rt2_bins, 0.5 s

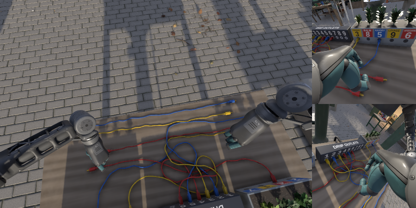R 260 -301 253, 1 0 -100, -43 91 -1, 15, tips 17 26 106, 17 68 108, 6 43 74, -10 40 66. L 296 240 91, -15 36 -92, 83 55 8, 14, tips 17 -26 106, 17 -68 108, 7 -43 74, -10 -40 66. Base. Camera 218 -11 793, 39 -8 -92, -19 -98 0

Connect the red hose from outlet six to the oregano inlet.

0 128 128 128 128 128 128 216 128 128 128 128 128 128 128 128 128 128 128 128 126 128 111 124 137 79 217 128 128 128 128 128 128 128 128 128 128 128 128 128 128 128
